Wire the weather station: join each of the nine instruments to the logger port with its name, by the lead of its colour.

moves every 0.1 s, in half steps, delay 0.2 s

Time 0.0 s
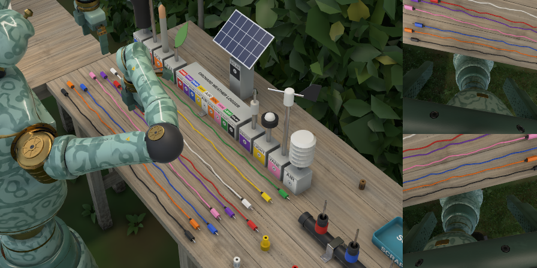C545 R454795564500600501556500417110e475747495 L417773626500600500556500417110e357725666

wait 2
L502500501501500498500
L507502504503502497500
R498498499 L512502508504502493500
L518504509505502491500e498498499
L523504513506504487500e499496498
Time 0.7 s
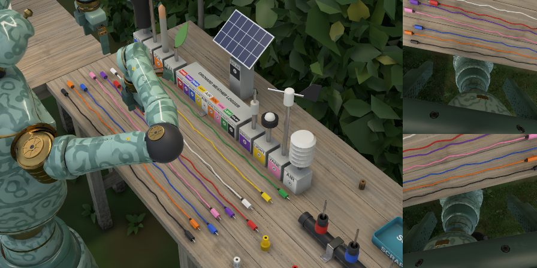C545 R454795564500600501556500417110e475747495 L418774627502600501555500417110e357726666

L529504514509506484500
L533504517511506482500e500500500
L538502521512508480500e498498499
L544500522515512477500e500500500
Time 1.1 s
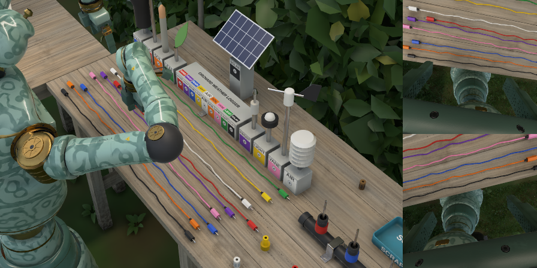C545 R454795564500600501556500417110e475747495 L424775629512599506552499415110e357726666

L549498524518514474500e499502502
L553494525518516472500e500502500
L558490524521518470500e499502502
L561484525523522469500e499502502
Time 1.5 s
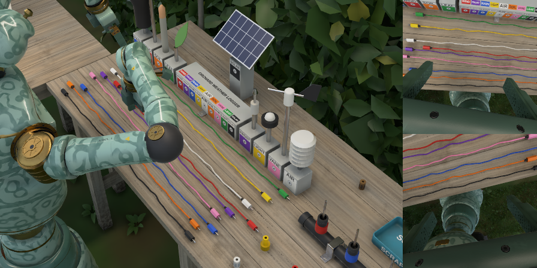C545 R454795564500600501556500417110e475747495 L434775635530594515544500410110e357726666

L563478521528526466500e499502502
L564472518532530465500e499502502
L565466514534534466500e499502502
L565460506537538465500e499504502
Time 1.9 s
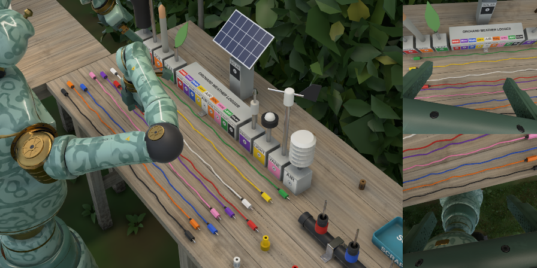C545 R454795564500600501556500417110e475747495 L448771640555580524529509405110e357726666

L561456496543542464500e499504502
L556452486547544465500e499502502
L549448474551548466500e499502502
L541450464554550469500e499504504
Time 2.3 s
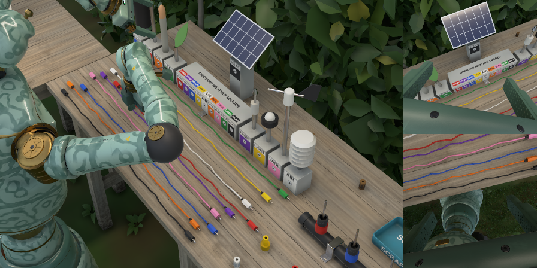C545 R454795564500600501556500417110e475747495 L462762640579556524505533406110e358727667

L534456453558552470500e499506504
L523464440562556471500e499506504
L513470429564558472500e499506504
L503480422568558473500e501506504
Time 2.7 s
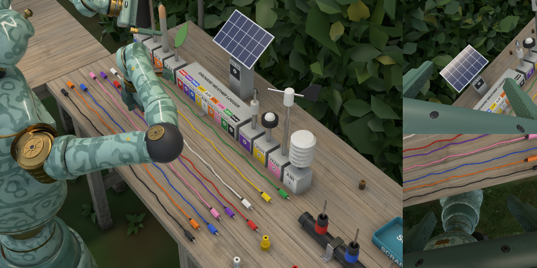C545 R454795564500600501556500417110e475747495 L470753631595529508485570430110e358727667

L493496419569562476500e500510506
L485512421572564479500e500512508
R500500500 L475530427574566481500e501516511
L465548438576568482500
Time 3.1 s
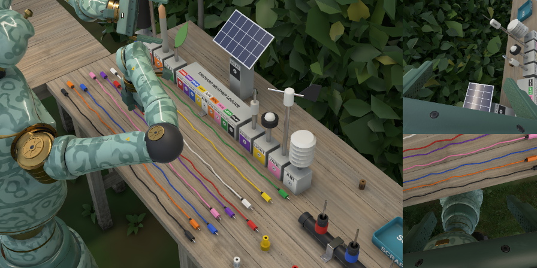C545 R454795564500600501556500417110e475747495 L470750615595515474480596482110e358728667

L458566455577566484500
L451582474578564488500
L446596493579564493500e502518509
L442604513578562497500e502518509
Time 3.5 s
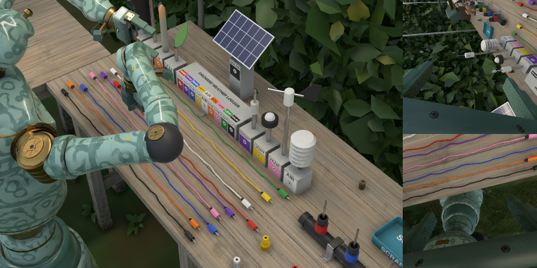C545 R454795564500600501556500417110e475747495 L462762603577528442500590544110e358731669

L442612536577558500500e502518509
L441610556576556504500e502518509
L440604573573554508500e500512506
L442594588569550513500e503512505
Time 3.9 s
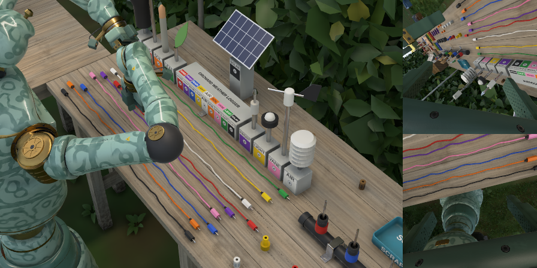C545 R454795564500600501556500417110e475747495 L450785608550562439532552579110e358735671

L444584599564544518500e501510504
L444572605561538521500e503514505
L445558607556534524500e503514505
L447546608553530525500e503510503
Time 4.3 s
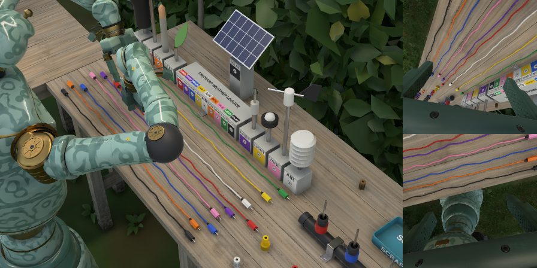C545 R454795564500600501556500417110e475747495 L438805628525590464559515580110e358738673

L451534603549526526500e503510503
L452522597543522526500e504506501
L455514589539518525500e504506501
L459506580535514524500e501508502
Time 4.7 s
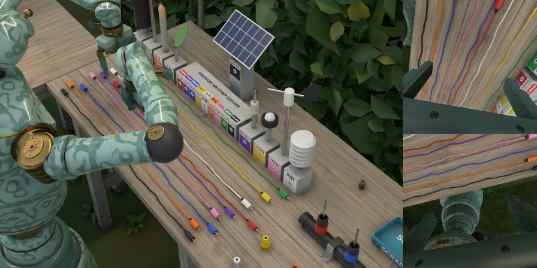C545 R454795564500600501556500417110e475747495 L427814651503600498574499567110e358742674

L462500570531510523500e503512503
L466498563527506522500e501508502
L470496554522504519500e504502499
L474494543518504517500e502504501
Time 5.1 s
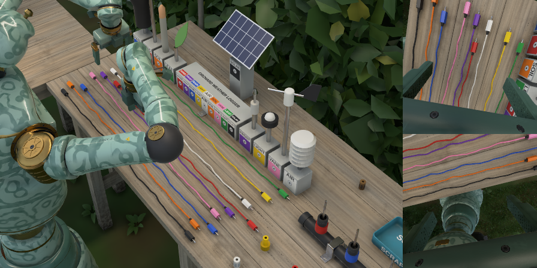C545 R454795564500600501556500417110e475747495 L419816669487597522580497559110e358744675

L476492533517502515500e502504501
L482494526513500512500e502504501
L486494521510500509500e502504501
L490496514507500506500e500500500
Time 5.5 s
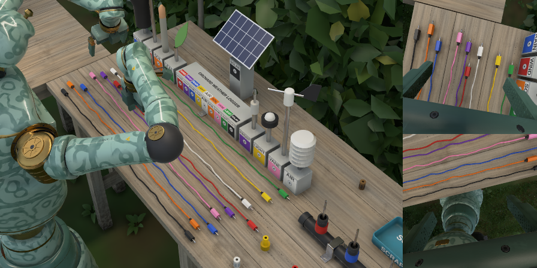C545 R454795564500600501556500417110e475747495 L413814678476591535582499558110e359745675

L494496507
hold
hold
hold
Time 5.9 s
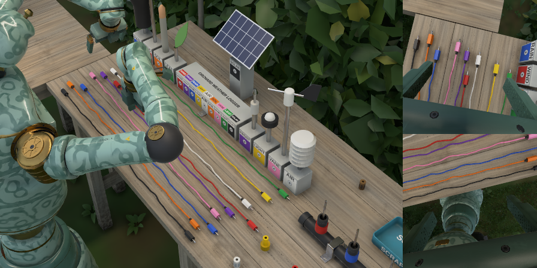C545 R454795564500600501556500417110e475747495 L412814680473588538582500557110e359745675

R507500496501506498471 L501500502500500500471
R519502493501512496460 L505500504500500500460
R534502489500520492465 L509500507500500500462
R549504487501528490481 L512498508500502500478
R556504486501532488500 L514498510
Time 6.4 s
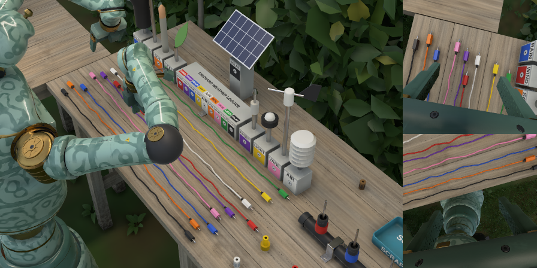C545 R456795563501600501553500415071e475748493 L412814681473588538582500558074e359745675

R559504483502534486486 L514498510502500501486
R559504483502536486500 L514500510
R557504483502536486489 L516500511500500500489
R557504483499534487500 L515500513
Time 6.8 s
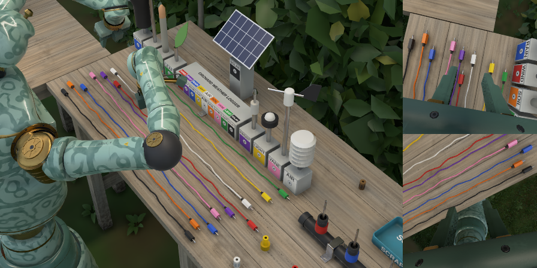C545 R467796560510599500531497405038e474748489 L415814683473588539582500557038e362745674

R559504483499534487500 L515500513
R559504481502534486500 L516498511
R559504481502534486500 L516498511
R557504481502536486500 L514498510
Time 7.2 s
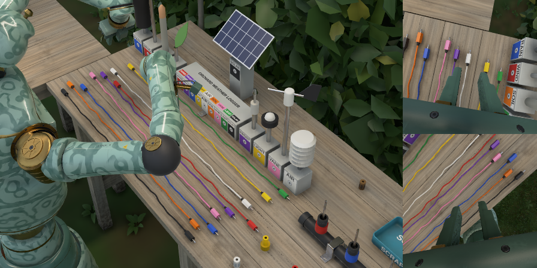C545 R480797556519598497505496400027e473748486 L419814686473588538582500557027e365746673

R557504483500536485500 L514500510
R557504481500534485500 L515500513
R557504481502534486500 L515500513
R557504481502534486500 L516498511
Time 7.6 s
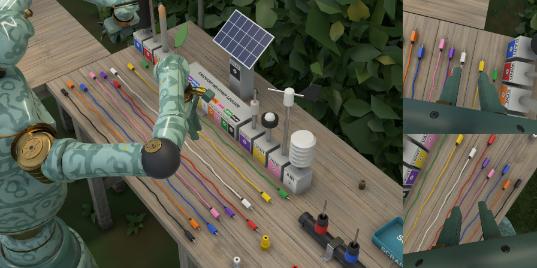C545 R493798552527596491477498403027e473749485 L423814688473588538582500557027e367747672

R557504481502534486500 L516498511
R557504483502536486500 L514498510
R557504483500536485500 L514500510
R557502481500534485500 L515500513
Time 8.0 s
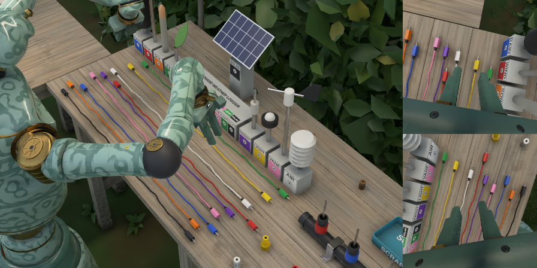C545 R506800548533593485453502412027e474750485 L426814691473588538582500557027e371748670

R555502480501534488500 L515500513
R553502481501532488500 L514498510
R548502482501530488500 L512498510
R535502487501522490500 L510498507
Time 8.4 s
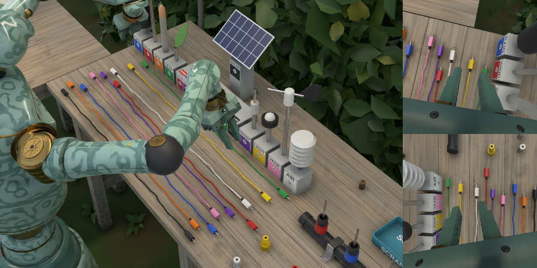C545 R519800544536590476431508428027e475751489 L430814693473588538582500557027e374749669

R521502491500514494500 L507498504
R512500495499508496500
R502498499
hold
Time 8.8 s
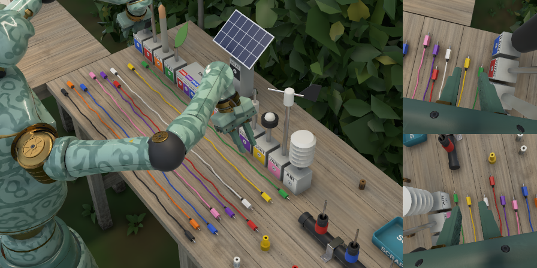C545 R527801541537588469420513441027e476752492 L432814695473588538582500557027e376750667

hold
hold
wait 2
R498498499
hold
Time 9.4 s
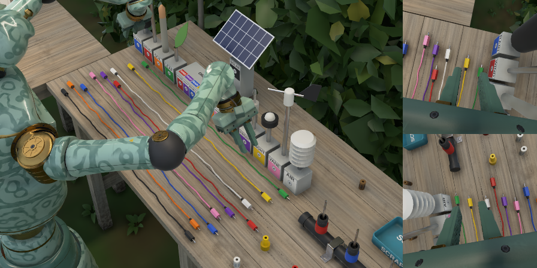C545 R528801541537587469420514442027e476752493 L432814695473588538582500557027e376750667

hold
L498500499
R500508500e501506498 L498508499e501506502
R500524500e502514499 L500524500e505516504
R502540501e504524499 L500540500499500502500e507526506
R502550501e506532500 L502550501e506534508
R500558500499500502500e509540498 L500558500e507540510
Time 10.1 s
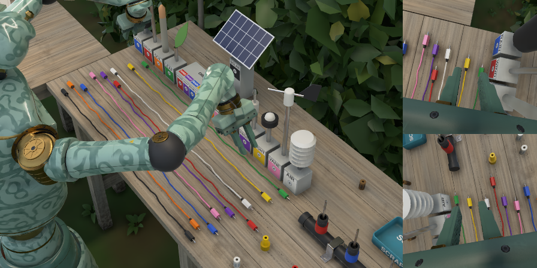C545 R528804541537587469420514442027e476753493 L432817695473588538582500557027e377751668

R498544499e507534498 L500544500e505530512
R498538499e507532498 L499538498e504528509
R498536499e507534496 L499536498e503528511
R500538500e507534496 L500538500e501532513
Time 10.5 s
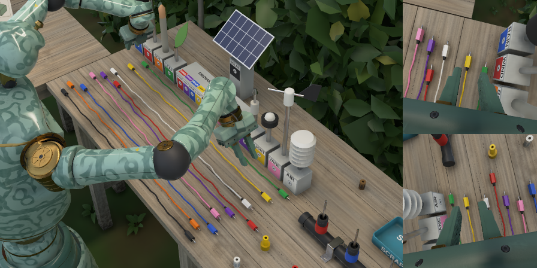C545 R528815541537588468419513442027e478761493 L433828695472588538582501557027e378759670

R498540499e507534496 L500538500e501532513
R496536499e508532494 L498534499e501526513
R497522497501500498500e504526493 L497524497e500518508
L497508497501500498500
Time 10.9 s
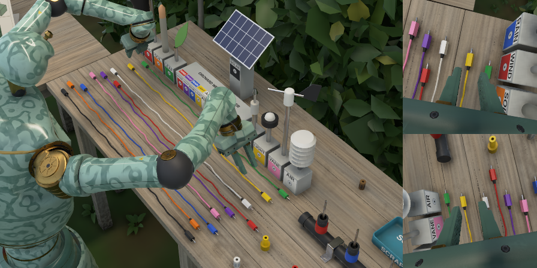C545 R528824541537588469420513442027e479768492 L433837695472588538582501557027e379766672

hold
hold
hold
R500502500
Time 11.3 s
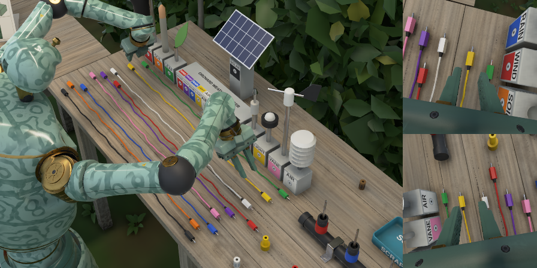C545 R528827541538587469420514442027e480771491 L432839695473588539582500557027e378768674

L500500500
R503510505
R511524513
R523544523502500501500
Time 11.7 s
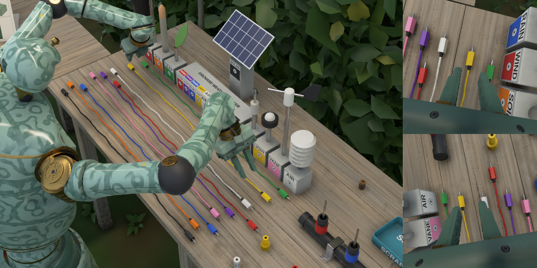C545 R528827541537587469420514442027e480772491 L432840695473588539582500557027e378768674

R531558531
R527554528
R519540522
R509520513
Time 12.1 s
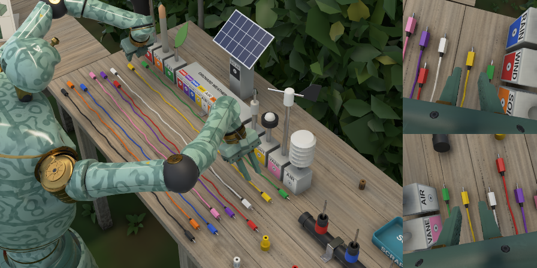C545 R532836545537588469419514442027e483776497 L432840695473588539582500557027e378768674

R501506504
hold
hold
R506512493 L496516507
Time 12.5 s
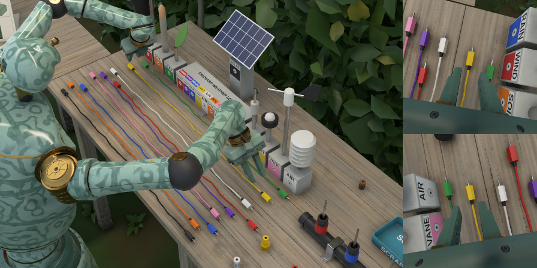C545 R535842549537588469419514442027e484779501 L432840695473588539582500557027e378768674

R511526489 L490532514e493532517
R517540484 L486550521500498500500
R520548481498500499500 L484560527
R520546479 L483554524
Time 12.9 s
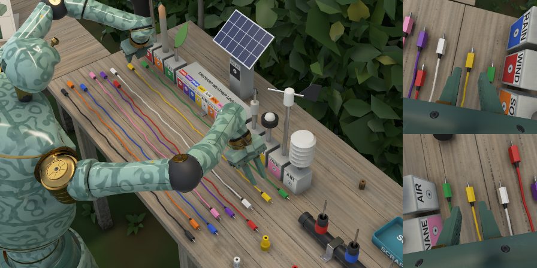C545 R536844547537588470420514442027e484781501 L431843696473588539582500557027e377771675

R517542482 L484544519
R511528489 L489530511
R506516493 L494518507
R503506497
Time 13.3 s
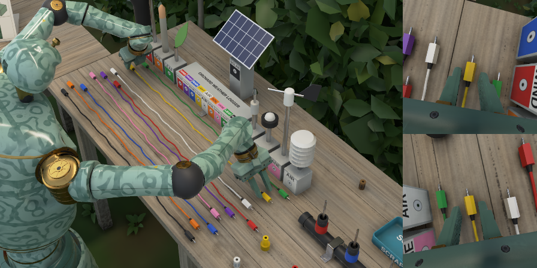C545 R541855544537587469419514442027e485787500 L428855701473588538582500558027e376779678

hold
hold
R498500499501500498473 L498498499500500500473
hold
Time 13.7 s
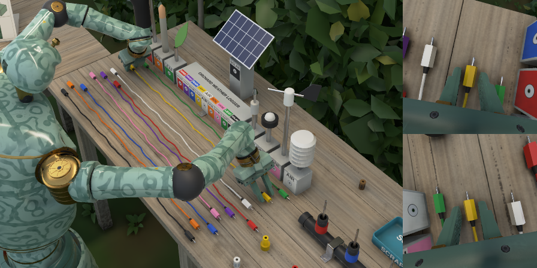C545 R542857543537587469420514442027e485788500 L428857702473588538582500558027e376780679

hold
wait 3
R498490499 L501490498
R496478499499498502500 L503478497500502500500
R495466503499490502500 L510466486500508500500
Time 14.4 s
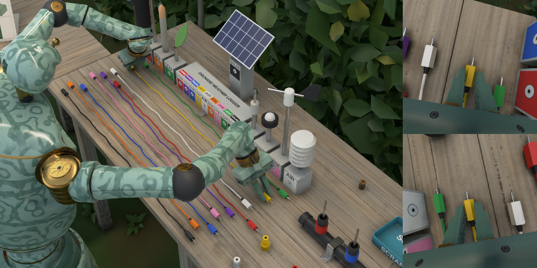C545 R542857543538587469420514442015e485788500 L427857702473588538582500558015e376780679

R492460508498484499500 L519460476500516500500
R492462514498476499500 L531460463500526500500
R490468520496468501500 L538466452500534500500
R490472522496464501500 L541472449500536500500
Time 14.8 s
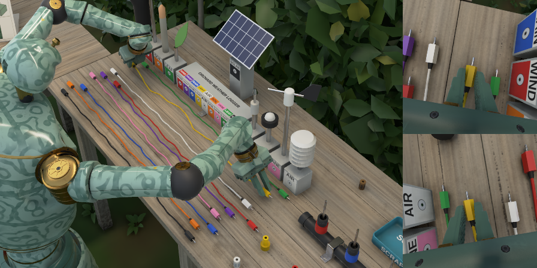C545 R541851544540587471424514437015e485785498 L430851700475588540585500552015e376776678

R489474524498462501500 L543474450500536500500
R489480524498462501500 L543478450500536500500
R490482522496464501500 L544482448500538500500
R489484524496464501500 L544484448498538499500
